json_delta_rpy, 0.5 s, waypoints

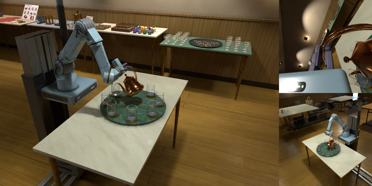R 509 102 276, 16 99 6, 58 -4 -81, 11. Base. Camera 1141 -1176 827, -34 81 -47, 92 39 0

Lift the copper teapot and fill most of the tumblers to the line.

{"arm": {"position": {"x": -5.1, "y": 0.9, "z": 4.8}, "rotation": {"roll": -0.2, "pitch": -1.1, "yaw": 0.5}, "grip": 0.00}, "base": {"forward": 0.0, "left": -0.1, "turn_left": 0.0}}
